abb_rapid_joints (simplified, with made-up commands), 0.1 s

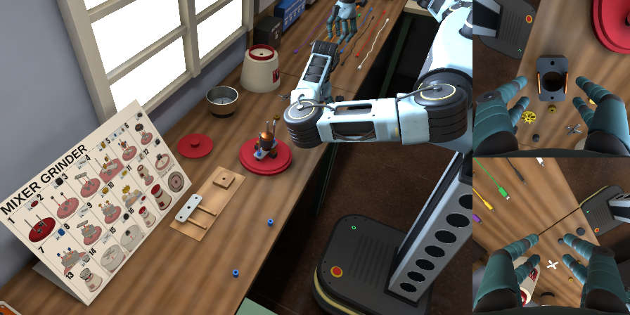R joints 68 75 -57 110 -91 103 68, 430 -355 201, 0 0 -100, -83 56 0, 36, tips 19 -26 131, 19 26 131, -19 26 131, -19 -26 131. L joints 67 14 -81 100 -111 97 108, 390 -25 80, 0 0 -100, 91 42 0, 72, tips 19 44 131, 19 -44 131, -19 -44 131, -19 44 131. Torso joints 667. Base. Camera 148 926 815, 35 -62 -70, -87 -49 0
T_ROB_R: MoveAbsJ [68.5,74.6,-57.1,109.9,-91.2,103.1,67.9], v10, fine, tool0;
T_ROB_R: g_MoveTo 35.7;
T_ROB_R: Set_thumb [18.6,-25.9,131.2];
T_ROB_R: Set_index [18.6,25.9,131.2];
T_ROB_R: Set_middle [-18.6,25.9,131.2];
T_ROB_R: Set_ring [-18.6,-26.1,131.2];
T_ROB_L: MoveAbsJ [67.5,13.7,-80.7,99.7,-111.2,96.9,108.0], v10, fine, tool0;
T_ROB_L: g_MoveTo 71.6;
T_ROB_L: Set_thumb [18.7,44.0,131.1];
T_ROB_L: Set_index [18.6,-43.8,131.0];
T_ROB_L: Set_middle [-18.6,-44.0,131.1];
T_ROB_L: Set_ring [-18.6,43.7,130.9];
Set_torso [666.7];
Set_base [0.0,0.0,0.0];

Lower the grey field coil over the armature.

T_ROB_R: g_MoveTo 35.8;
T_ROB_R: Set_thumb [18.6,-26.1,131.2];
T_ROB_R: Set_index [18.6,26.0,131.4];
T_ROB_R: Set_middle [-18.6,26.0,131.4];
T_ROB_R: Set_ring [-18.6,-26.2,131.4];
T_ROB_L: MoveAbsJ [67.2,13.8,-80.9,99.6,-111.5,96.5,107.8], v20, fine, tool0;
T_ROB_L: Set_thumb [18.7,43.8,130.9];
T_ROB_L: Set_index [18.6,-44.1,130.8];
T_ROB_L: Set_ring [-18.6,44.0,130.9];
Set_base [0.2,0.2,0.0];
